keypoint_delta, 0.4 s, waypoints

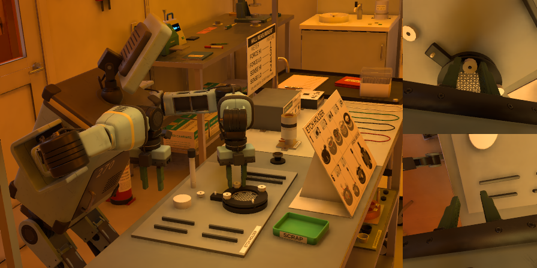R -175 716 1552, 1 100 -1, 94 -1 -34, 38. L 75 776 1673, 0 100 -1, 99 0 16, 33. Base. Camera 832, -2 34 94, 100 5 0

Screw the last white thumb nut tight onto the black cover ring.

R500500501 L500480501500499497500499497 B500500500
